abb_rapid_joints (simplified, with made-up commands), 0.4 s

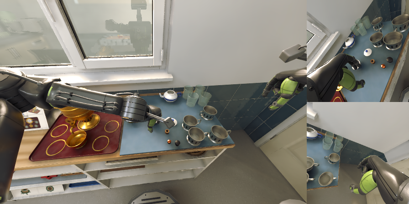R joints 125 93 -84 124 79 -105 52, 341 -442 303, -1 -1 -100, 88 -48 0, 38, tips 15 10 124, 15 84 125, 6 43 74, -10 40 66, -22 39 60. L joints 104 20 -103 122 61 -66 80, 391 -41 136, -1 1 -100, -85 52 1, 42, tips 15 -18 124, 23 -76 126, 6 -76 126, -10 -40 66, -22 -39 59. Torso joints 329. Base. Head -6 42. Camera 104 -10 544, 74 -7 -67, -10 -100 0
T_ROB_R: MoveAbsJ [124.6,92.6,-84.4,124.1,78.7,-104.7,52.4], v10, fine, tool0;
T_ROB_R: g_MoveTo 37.9;
T_ROB_R: Set_thumb [15.5,10.4,124.0];
T_ROB_R: Set_index [15.2,83.5,125.2];
T_ROB_R: Set_middle [6.3,43.2,74.4];
T_ROB_R: Set_ring [-9.9,40.4,66.1];
T_ROB_R: Set_little [-21.6,39.3,59.8];
T_ROB_L: MoveAbsJ [104.2,20.4,-102.5,121.7,60.9,-66.1,79.6], v10, fine, tool0;
T_ROB_L: g_MoveTo 42.4;
T_ROB_L: Set_thumb [14.7,-18.2,124.5];
T_ROB_L: Set_index [23.5,-75.5,125.7];
T_ROB_L: Set_middle [5.8,-75.8,125.9];
T_ROB_L: Set_ring [-10.1,-40.1,66.3];
T_ROB_L: Set_little [-21.7,-39.5,59.2];
Set_torso [329.2];
Set_base [0.0,0.0,0.0];
Set_head [-5.7,42.1];

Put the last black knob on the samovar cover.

T_ROB_R: MoveAbsJ [124.7,92.3,-84.2,124.0,78.8,-105.0,52.5], v10, fine, tool0;
T_ROB_R: g_MoveTo 38.1;
T_ROB_R: Set_thumb [15.4,10.5,124.0];
T_ROB_R: Set_index [15.4,83.2,125.2];
T_ROB_R: Set_middle [6.4,43.2,74.6];
T_ROB_R: Set_ring [-9.9,40.5,65.6];
T_ROB_R: Set_little [-21.4,39.3,59.9];
T_ROB_L: MoveAbsJ [97.5,2.2,-104.5,112.2,53.7,-66.1,84.8], v300, fine, tool0;
T_ROB_L: Set_thumb [14.1,-17.8,124.4];
T_ROB_L: Set_middle [5.8,-75.7,125.9];
T_ROB_L: Set_little [-21.0,-39.6,58.8];
Set_torso [327.7];
Set_base [0.0,0.1,0.0];
